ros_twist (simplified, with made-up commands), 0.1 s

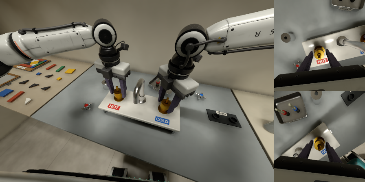R 395 -99 107, 0 0 -100, -85 -52 0, 57. L 445 125 107, 0 0 -100, -33 -94 0, 57. Base. Camera 150 7 442, 69 6 -73, 9 -100 0

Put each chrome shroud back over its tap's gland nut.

right_twist: {linear: {x: 0.000, y: 0.001, z: 0.086}, angular: {x: 0.00, y: 0.00, z: -0.35}}
right_gripper: {position: 0.057}
left_twist: {linear: {x: -0.001, y: 0.000, z: 0.074}, angular: {x: 0.00, y: 0.00, z: 0.35}}
left_gripper: {position: 0.057}
cmd_vel: {linear: {x: 0.000, y: 0.000}, angular: {z: 0.00}}
